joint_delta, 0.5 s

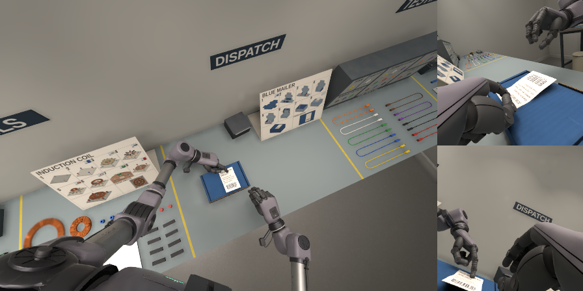R joints -30 12 106 114 -41 -97, 321 -106 1014, 49 62 -61, 58 30 76, 15, tips 16 32 125, 22 62 125, 5 61 125, -11 40 66, -27 38 59. L joints 7 6 58 -119 76 99, 387 87 926, -27 -32 -91, -43 88 -18, 0, tips 32 -78 95, 27 -111 121, 5 -40 64, -11 -37 58, -27 -36 55. Torso joints 698. Base. Camera 214 15 1786, 35 10 -93, 28 -96 0

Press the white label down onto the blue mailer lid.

R501500500499500501501t500499499i500499500m500500500r500500500l500500500 L436489617459497578500i498528505m500500500r500500500l500501500 B500500500
